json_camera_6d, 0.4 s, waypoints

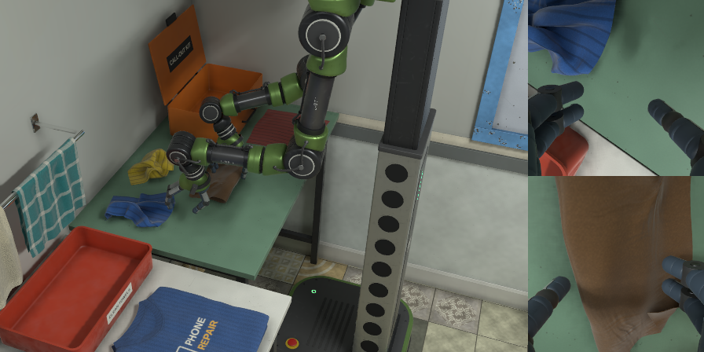R -118 -17 2273, -7 78 62, -94 -26 23, 85, tips 0 -52 145, 12 50 147, -12 51 147. L -243 90 2041, -36 66 66, 93 28 23, 59, tips 0 39 146, 12 -38 146, -12 -38 146. Base. Camera 1401, 1 -80 -60
{"right": {"position": [-0.118, -0.017, 2.273], "rotation": [-0.343, 0.562, -0.753, -0.937, -0.264, 0.230], "gripper": 0.085, "thumb": [0.000, -0.052, 0.145], "index": [0.012, 0.050, 0.147], "middle": [-0.012, 0.051, 0.147]}, "left": {"position": [-0.243, 0.090, 2.041], "rotation": [0.029, -0.702, 0.711, 0.932, 0.277, 0.235], "gripper": 0.059, "thumb": [0.000, 0.039, 0.146], "index": [0.012, -0.038, 0.146], "middle": [-0.012, -0.038, 0.146]}, "base": [0.000, 0.000, 0.000]}

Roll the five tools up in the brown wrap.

{"right": {"position": [-0.117, -0.008, 2.279], "rotation": [-0.343, 0.565, -0.751, -0.938, -0.255, 0.237], "gripper": 0.086, "thumb": [0.000, -0.052, 0.145], "index": [0.012, 0.050, 0.147], "middle": [-0.012, 0.051, 0.147]}, "left": {"position": [-0.243, 0.090, 2.041], "rotation": [0.029, -0.702, 0.711, 0.932, 0.277, 0.235], "gripper": 0.060, "thumb": [0.000, 0.039, 0.146], "index": [0.012, -0.038, 0.146], "middle": [-0.012, -0.038, 0.146]}, "base": [0.000, 0.000, 0.000]}
